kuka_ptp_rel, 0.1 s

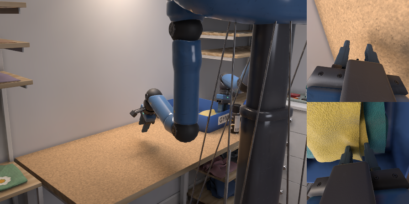R joints 20 35 56 6 -100 -35, 579 -373 53, -11 15 -98, 26 -95 -17, 30. L joints -4 -10 117 -1 -72 -88, 490 193 85, 56 -2 -83, -83 4 -56, 39. Torso joints 676. Base. Camera -892 813 615, 87 -42 -26, -44 -90 1

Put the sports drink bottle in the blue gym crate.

R: PTP_REL {A1 0.06, A2 -0.03, A3 0.05, A4 0.00, A5 -0.02, A6 -0.06}
